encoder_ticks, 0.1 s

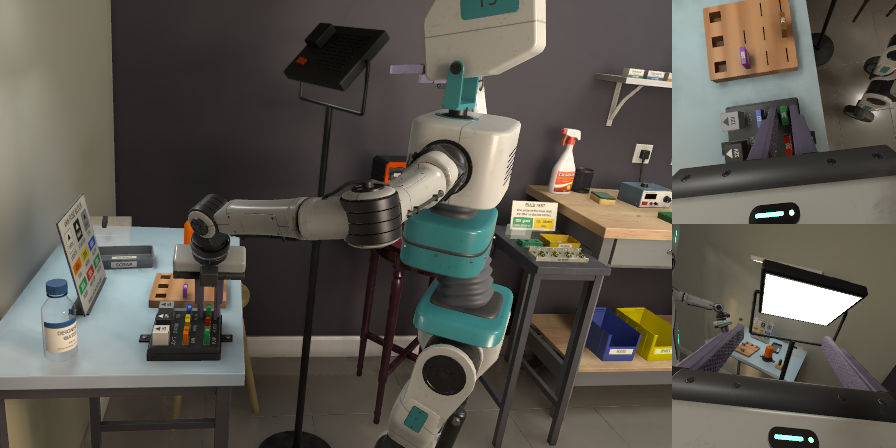R joints -2 64 73 114 -43 85 -19, 293 -346 505, 58 81 -7, 81 -58 8, 128. L joints 32 89 -46 97 -72 62 -57, 423 442 43, 23 -34 -91, -84 -54 0, 20. Torso joints 394. Base. Camera -163 1311 597, 34 -89 -32, -92 -39 10
2028,2773,2880,3343,1560,3016,1828,128,2417,3059,1526,3150,1227,2752,1404,20,394,0,0,2048

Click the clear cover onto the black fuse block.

2028,2773,2880,3343,1560,3017,1828,128,2419,3061,1528,3152,1228,2755,1405,20,394,0,0,2048
